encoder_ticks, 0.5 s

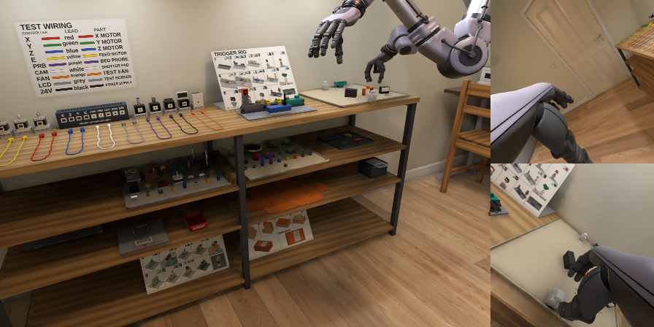R joints -42 7 128 -28 -68 64, 224 -370 958, 0 0 -100, 61 -79 0, 47, tips 15 16 124, 23 77 125, 5 78 125, -11 40 67, -27 38 60. L joints 10 16 130 155 106 -144, 472 334 1140, 12 23 -97, -62 -74 -25, 96, tips 15 12 123, 26 -105 124, 5 -106 125, -16 -106 122, -40 -102 103. Torso joints 701. Base. Camera 506 1314 1236, 20 -90 -39, -98 -20 -5
1576,2125,3509,1734,1278,2776,47,15,16,124,23,77,125,5,78,125,-11,40,67,-27,38,60,2164,2235,3530,3811,3255,415,96,15,12,123,26,-105,124,5,-106,125,-16,-106,122,-40,-102,103,701,0,0,2048

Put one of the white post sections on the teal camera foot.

1576,2125,3509,1734,1277,2776,46,15,16,124,23,77,125,5,78,125,-11,40,67,-27,38,60,2165,2235,3530,3812,3255,415,96,15,12,123,26,-105,124,5,-106,125,-16,-106,122,-40,-102,103,701,-5,-6,2048
